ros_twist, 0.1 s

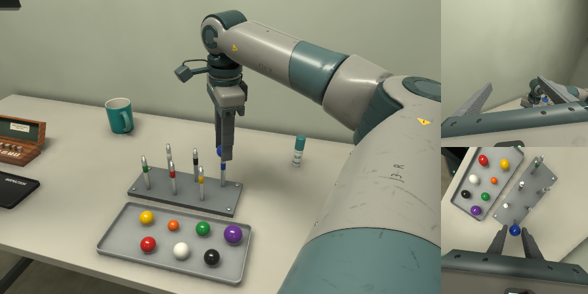R 670 -99 129, 0 0 -100, 87 50 0, 40. L 616 110 471, 79 -61 -10, -56 -77 29, 128. Camera 120 -243 529, 79 22 -57, 27 -96 1

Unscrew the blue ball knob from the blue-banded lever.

right_twist: {linear: {x: 0.002, y: 0.001, z: 0.003}, angular: {x: 0.00, y: -0.02, z: -1.65}}
right_gripper: {position: 0.040}
left_twist: {linear: {x: 0.000, y: 0.000, z: 0.000}, angular: {x: 0.00, y: 0.00, z: 0.00}}
left_gripper: {position: 0.128}
